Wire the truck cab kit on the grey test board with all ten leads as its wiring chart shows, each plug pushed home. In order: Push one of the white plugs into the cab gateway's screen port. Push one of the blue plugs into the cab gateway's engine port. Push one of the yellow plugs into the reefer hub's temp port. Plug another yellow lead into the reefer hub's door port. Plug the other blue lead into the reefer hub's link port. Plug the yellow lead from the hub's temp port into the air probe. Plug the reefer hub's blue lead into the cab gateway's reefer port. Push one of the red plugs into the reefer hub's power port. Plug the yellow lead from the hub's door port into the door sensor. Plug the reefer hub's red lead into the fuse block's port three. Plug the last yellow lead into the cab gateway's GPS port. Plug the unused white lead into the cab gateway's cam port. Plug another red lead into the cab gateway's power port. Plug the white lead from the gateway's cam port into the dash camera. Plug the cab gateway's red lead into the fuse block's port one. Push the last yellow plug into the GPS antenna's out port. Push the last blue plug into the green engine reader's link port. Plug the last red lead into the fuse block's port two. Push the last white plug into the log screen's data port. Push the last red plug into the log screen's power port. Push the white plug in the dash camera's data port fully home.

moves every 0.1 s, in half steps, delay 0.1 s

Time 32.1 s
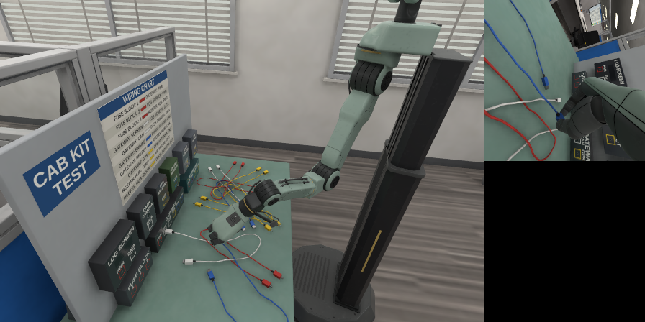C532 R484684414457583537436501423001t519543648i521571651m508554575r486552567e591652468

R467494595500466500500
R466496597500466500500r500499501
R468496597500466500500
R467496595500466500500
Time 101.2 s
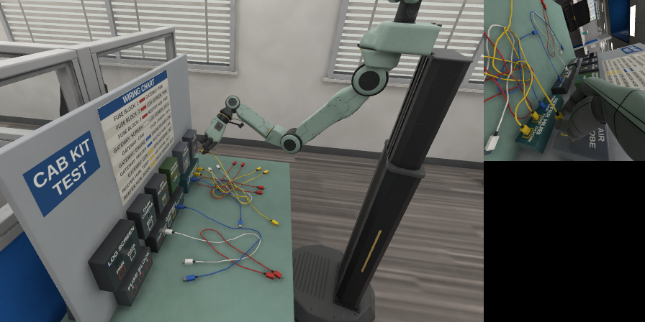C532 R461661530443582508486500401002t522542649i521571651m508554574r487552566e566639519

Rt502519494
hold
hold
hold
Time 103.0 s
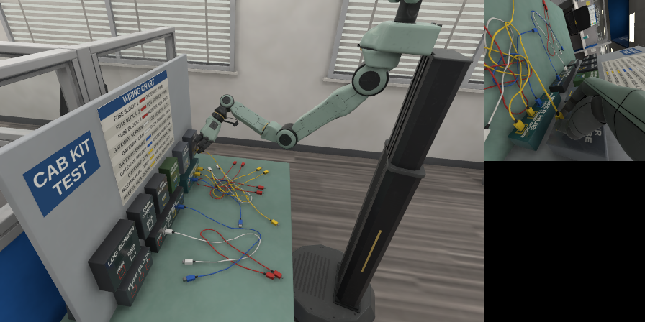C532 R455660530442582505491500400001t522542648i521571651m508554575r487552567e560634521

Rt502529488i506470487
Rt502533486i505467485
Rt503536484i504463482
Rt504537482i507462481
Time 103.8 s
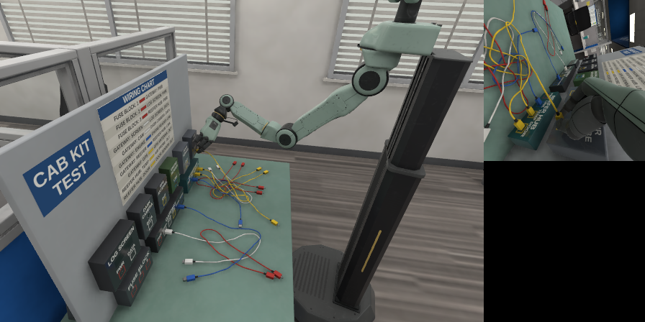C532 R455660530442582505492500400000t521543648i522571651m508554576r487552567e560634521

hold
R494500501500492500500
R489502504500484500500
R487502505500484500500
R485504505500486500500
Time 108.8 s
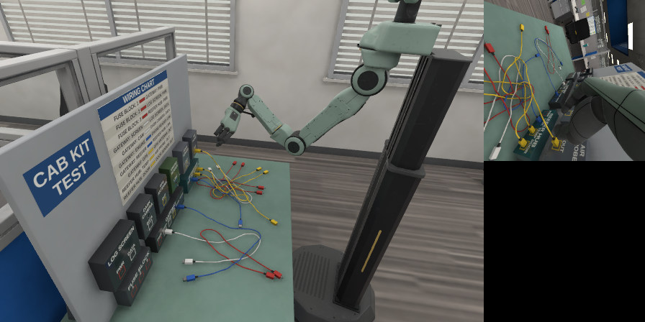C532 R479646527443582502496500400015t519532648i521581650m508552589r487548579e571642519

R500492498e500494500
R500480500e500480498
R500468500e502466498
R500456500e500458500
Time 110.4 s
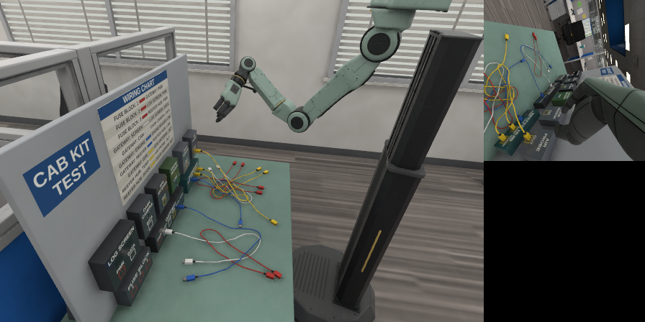C532 R479614527443582502496500400015t519532648i521581650m508552589r487548579e571612520

hold
hold
hold
hold
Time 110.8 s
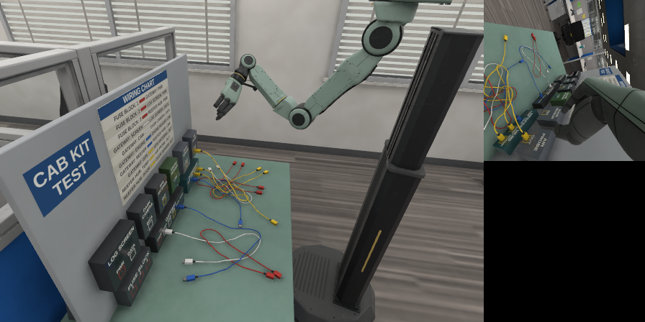C532 R479613527443582502496500400015t519532648i521581650m508552589r487548579e571608519

hold
hold
B499500504
B498500511
B497500519
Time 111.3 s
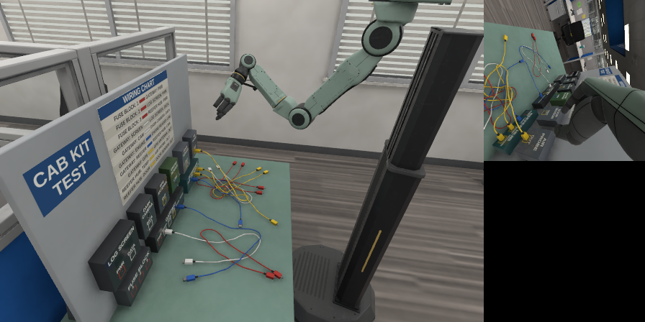C532 R479612526443582502497500400015t519532648i521581650m508552589r487548579e571608519

B496500527
R501498496 B495500534
B494500540
R501500498 B493500546
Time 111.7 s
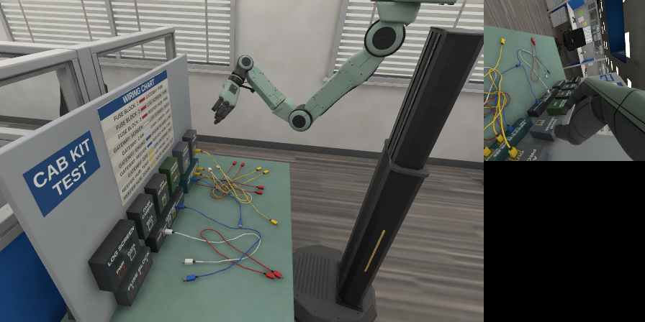C532 R478612513443582497505500400015t519532648i521581650m508552589r487548579e570608513

B492500552
R501500498 B491500557
B490499560
B490499563
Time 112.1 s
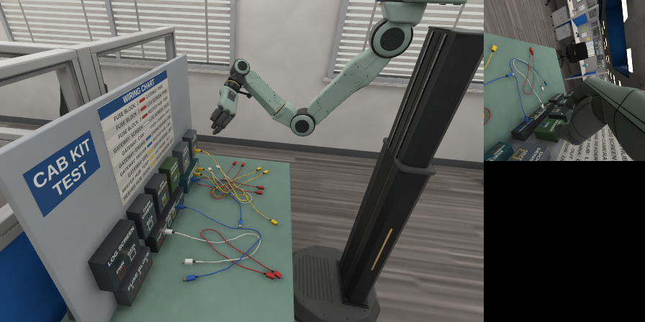C532 R478612490444582490518500402015t519532648i521581650m508552589r487548579e570608501

B490499564
B490499566
B489499566
B489499564
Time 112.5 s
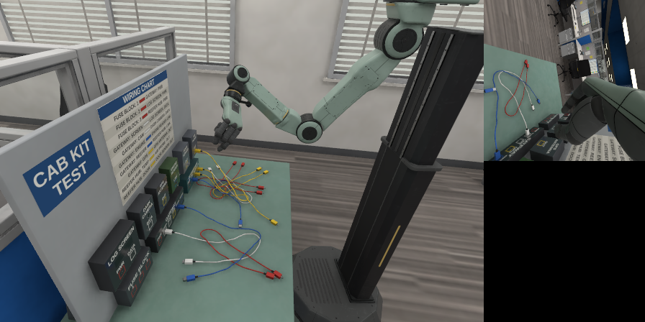C532 R485612453447582477539500408015t519532648i521581650m508552589r487548579e572608485

B490499563
B491499560
B491499556
B491500552
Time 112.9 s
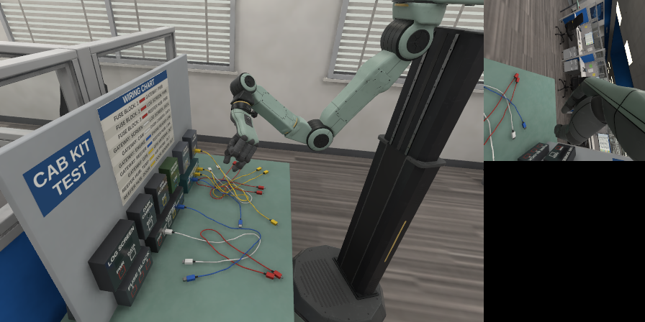C532 R498612422453582468556500417015t519532648i521581650m508552589r487548579e577608471

B492500547
B494500542
B495500535
B496500528
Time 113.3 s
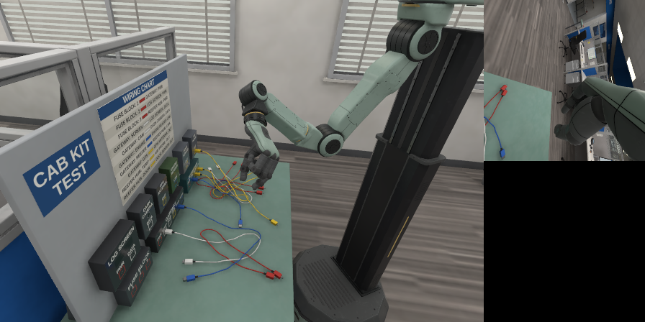C532 R512612401458582461568500427015t519532648i521581650m508552589r487548579e582608461

R497500502 B497500521
B498500513
R499500503 B499500505
B504500502
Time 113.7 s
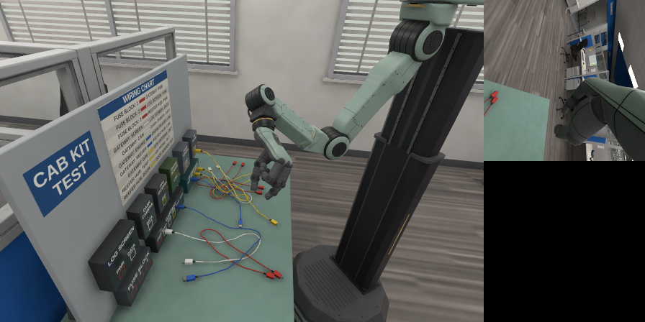C532 R519612392461582458573500431015t519532648i521581650m508552589r487548579e585608457

B513500503
B523500505
R493504495500500500500 B533500506
B541500508
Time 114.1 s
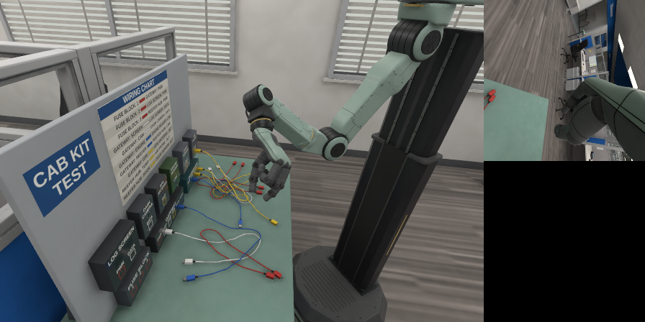C532 R516612389461582457574500432015t519532648i521581650m508552589r487548579e581608454

B547500511
B553500513
B556501513
B558501514
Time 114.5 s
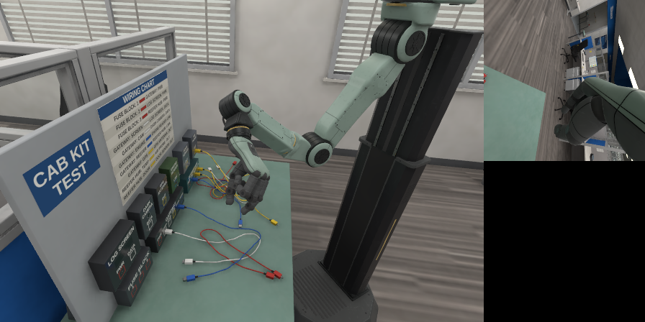C532 R500612375462582456576500435015t519532648i521581650m508552589r487548579e564608442

B558501512
B556500512
B552500511
B546500512
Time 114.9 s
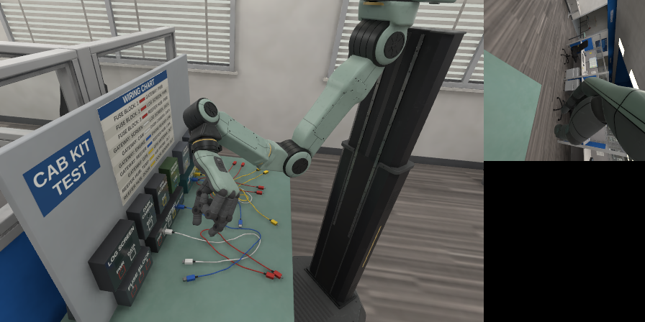C532 R481613356464582455578500438015t519532648i521581650m508552589r487548579e543608427

B539500510
B532500508
B522500506
B512500503
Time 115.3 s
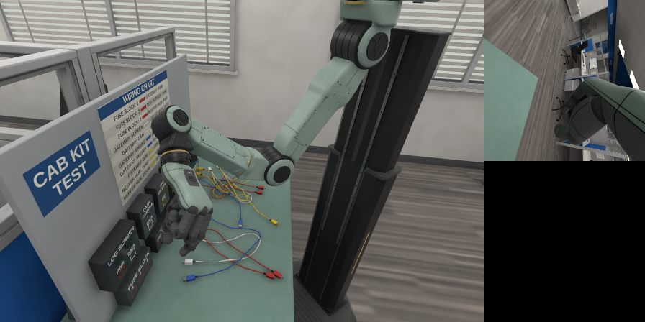C532 R469613343466582454580500440015t519532648i521581650m508552589r487548579e528608415

R504496505
hold
hold
hold
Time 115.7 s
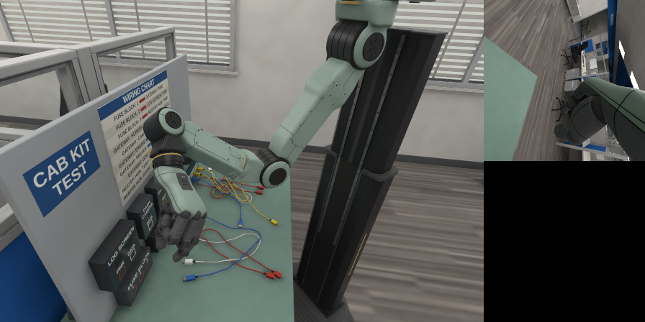C532 R467613341466582454580500441015t519532648i521581650m508552589r487548579e526608413

hold
hold
hold
hold
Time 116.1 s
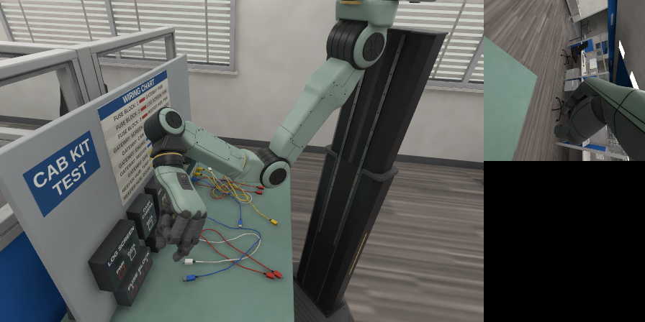C532 R467612341466582454580500440015t519532648i521581650m508552589r487548579e526608413

hold
hold
E495500
E475500
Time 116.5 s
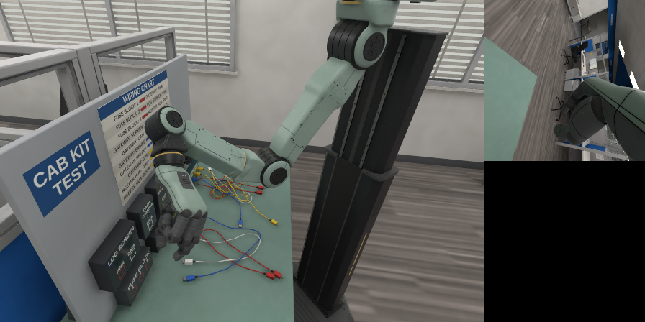C532 R467612341466582454580500440015t519532648i521581650m508552589r487548579e526608413

E445500
E412500
E384500
E365500
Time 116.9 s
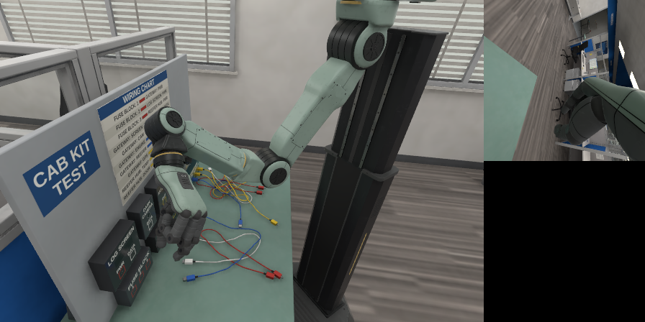C532 R467612341466582454580500440015t519532648i521581650m508552589r487548579e526608413

E358500
E364500
E382500
E410500
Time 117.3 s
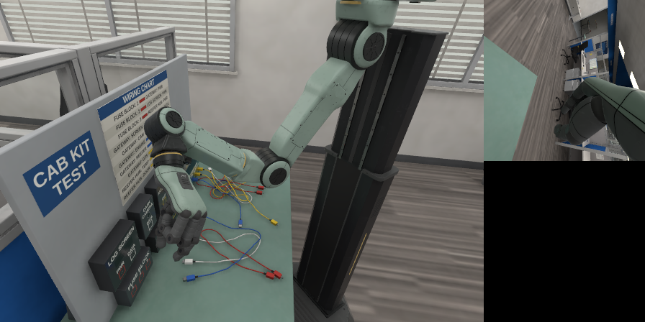C532 R467612341466582454580500440015t519532648i521581650m508552589r487548579e526608413

E445500
hold
hold
hold
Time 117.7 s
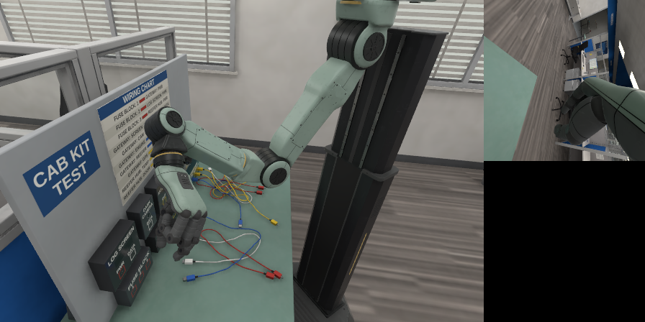C532 R467612341466582454580500440015t519532648i521581650m508552589r487548579e526608413

hold
hold
hold
R506516526499512490500i499500500
R513532551495524482500
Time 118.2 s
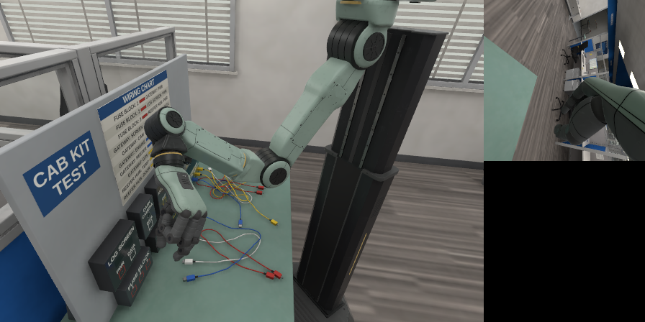C532 R467613342466582454580499440015t519532648i521581650m508552589r487548579e526608413

R516536561493528480500
R518536561493528478500
R518536559493530478500
R518536557493530480500
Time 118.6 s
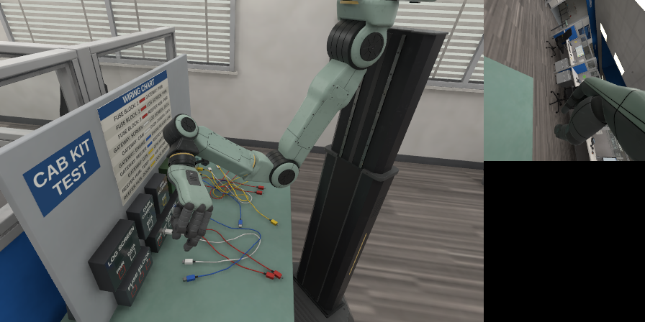C532 R471621355470585457563483424015t519532648i520581650m508552589r487548579e535615423

R518536557495528480500
R518534559495528478500
R518534561493528478500
R518536559493528480500
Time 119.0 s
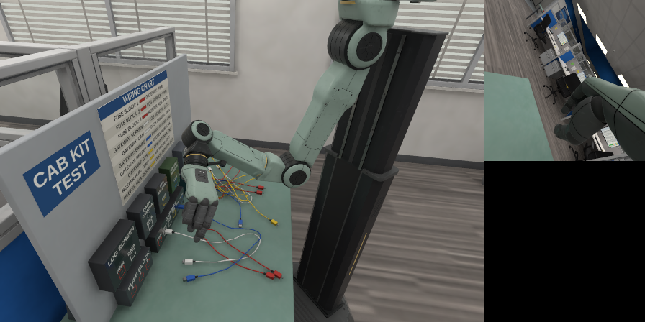C532 R475629369475588459541471413015t519532648i520581650m508552589r487548579e548621431

R518538559495528480500
R516536559495528480500
R516536557495530480500
R516536557495530480500
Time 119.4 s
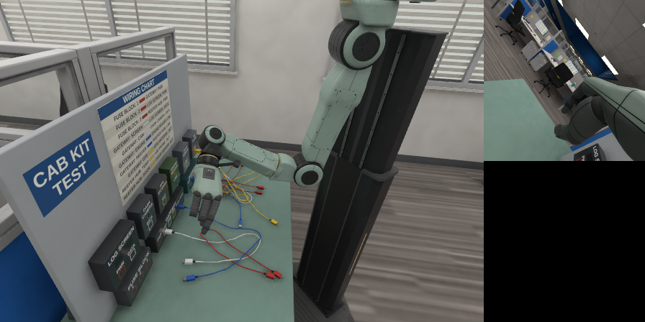C532 R480637382481589459515461409015t519532648i520581650m508552589r487548579e561624436

R518536557495528480500
R518536557495528480500
R518536557495530480500
R518536557495530480500
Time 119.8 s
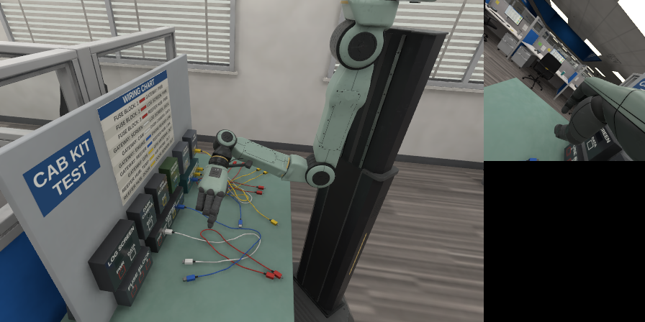C532 R484645395486590458488457411015t519532648i520581650m508552589r487548579e572625437

R518534557495528480500
R516534557497528480500
R516536557497528480500
R518536557495528480500
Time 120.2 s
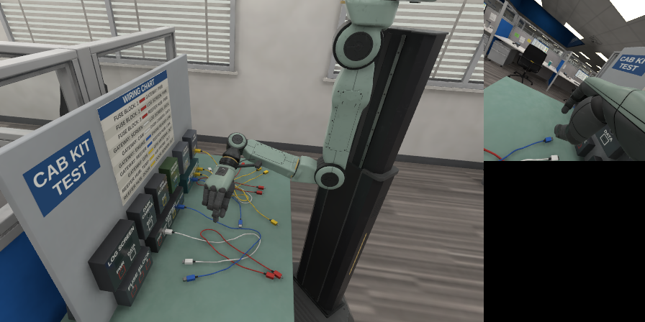C532 R488652406490590457465456417015t519532648i520581650m508552589r487548579e581625436

R520534557495530480500
R520534557495530480500
R520536557497528480500
R520536557497528480500
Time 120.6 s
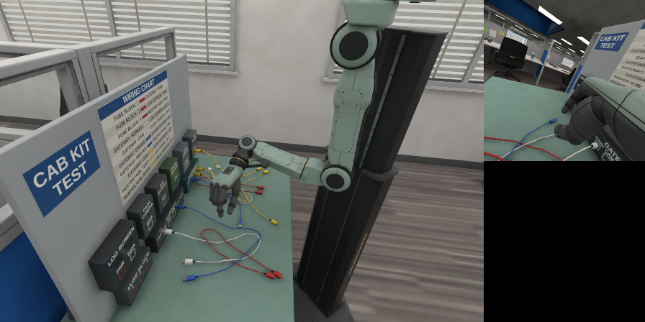C532 R492659419494589454441460430015t519532648i520581650m508552589r487548579e587625432

R520536559495530480500
R520536557495530480500
R518536557497528480500
R518536557497528480500
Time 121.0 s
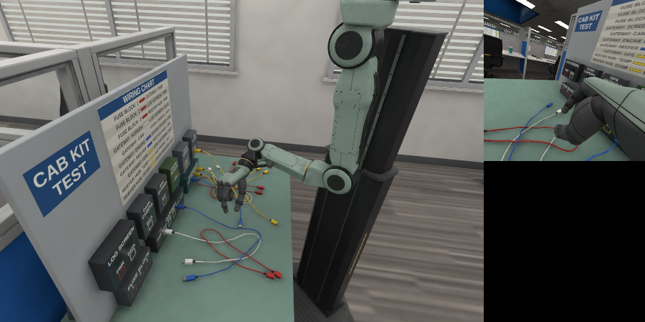C532 R497667432496587451421467449015t519532648i520581650m508552589r487548579e589624428

R518534557495530480500
R518536559495530478500
R518536559497528478500
R518534559497528480500
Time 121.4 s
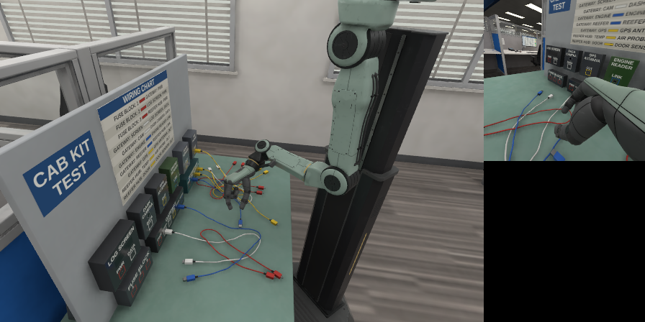C532 R502676446498585447406481473015t519532648i520581650m508552589r487548579e587624426

R518534557497528480500
R519534555497528480500
R519534549497526484500
R517536543497520486500
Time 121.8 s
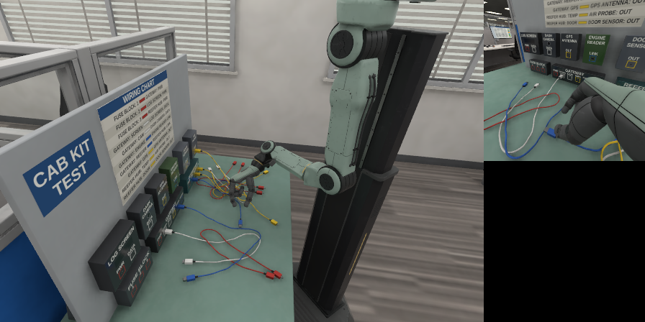C532 R506683459498582443400494495015t519532648i520581650m508552589r487548579e584624426

R510542527499512490500
R503542512
R500526504502500498500
hold
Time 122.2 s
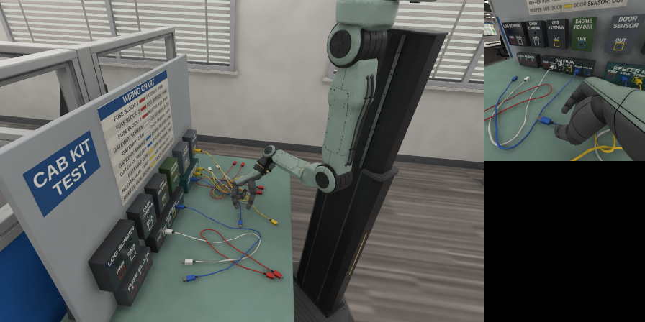C532 R508692463498581442400499503015t519532648i520581650m508552589r487548579e582625428

hold
hold
hold
R498502470500502500500
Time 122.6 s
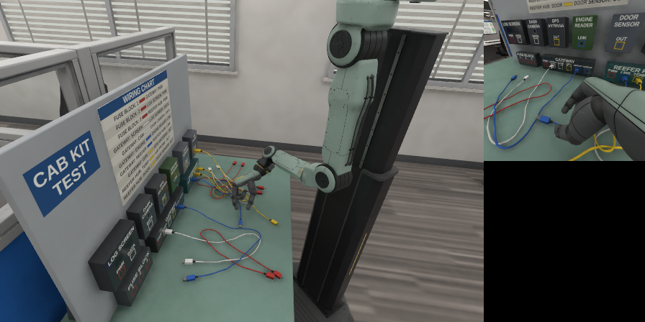C532 R508692464498582443400500503015t519532648i520581650m508552589r487548579e582625429

R494504441
R494510441
R497518456
R498528476
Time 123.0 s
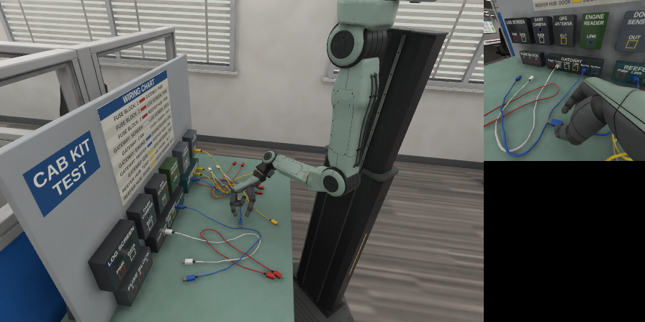C532 R507694453498582443400500504015t519532648i520581650m508552589r487548579e586624423

R498532494
R500526502
R500520500
R500510498
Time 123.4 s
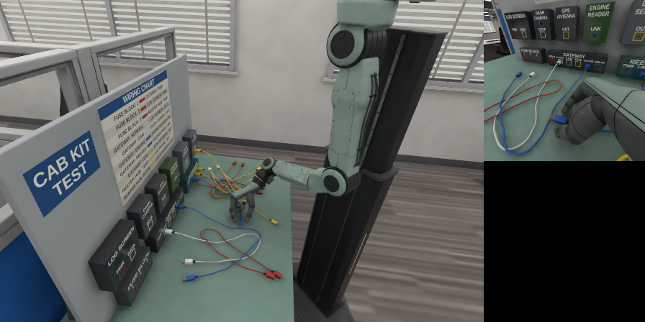C532 R507700451498582442400500504015t519532648i520581650m508552589r487548579e587624424

R502504498
Rt499499501
hold
hold
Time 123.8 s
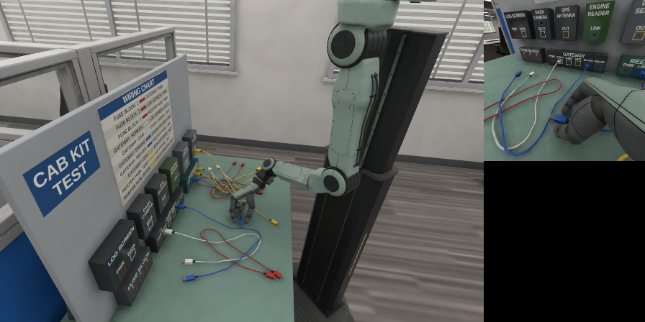C532 R507700451498582442400500504015t520533648i520581650m508552589r487548579e587624424

Rt498498500
Rt498501500i500497500
Rt499505500i501494500
Rt499504500
Rt499505500i501494500
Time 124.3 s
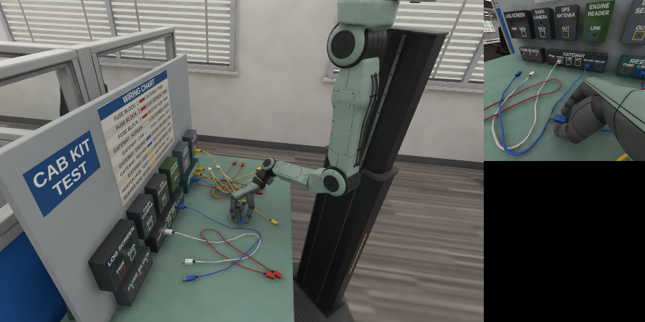C532 R507700452498582443400500504012t521534649i521577650m508552589r487548579e587624424

Rt498506500i500494500
Ri500494500
Rt498507500i500494500
Rt498508499i501494500
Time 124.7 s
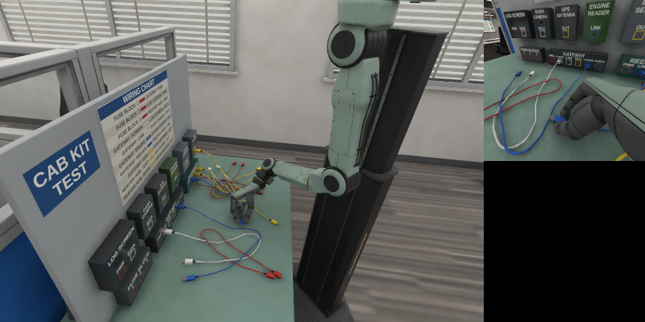C532 R507700452498582442400500504005t521537650i521571651m508552590r487548579e587624424

Rt498510497i501492497
Rt500524491i504479491m500500497r500501497
Rt502537484i507467483m500500496r500500496
Rt503540482i508464481
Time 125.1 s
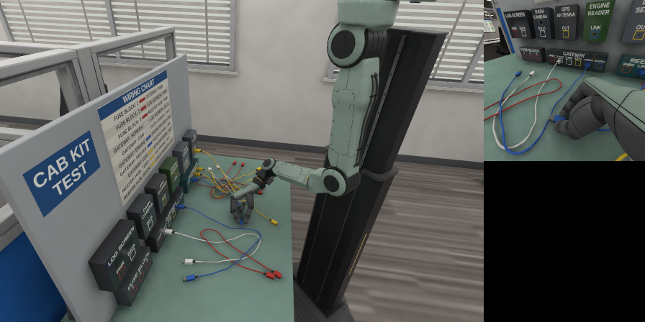C532 R507700451498582442400500504002t522539649i522568650m508552589r487548579e587624424

Ri507463480m500500496r500500497
Rm500500496r500500497
Rm500500496r500500497
Rm500500496r500501497
